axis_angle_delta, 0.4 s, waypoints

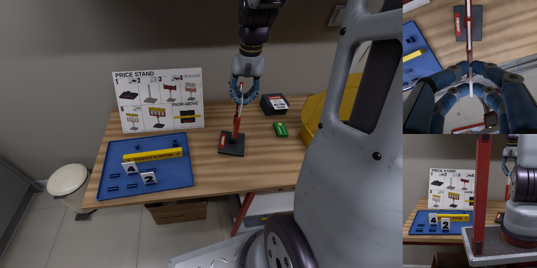R 657 -104 1136, -1 -1 -100, -46 -89 1, 0, tips 18 -6 146, 18 8 146, -18 9 145, -18 -6 145. Base. Head -17 47. Camera 213 167 1505, 65 -19 -73, -29 -96 0

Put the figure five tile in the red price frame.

position: 0.0 0.0 -1.0; thumb: 0.0 2.5 -1.5; index: 0.0 -3.7 -2.6; middle: 0.0 -3.6 -2.5; ring: 0.0 3.5 -2.6
base: 0.0 -0.1 0.0
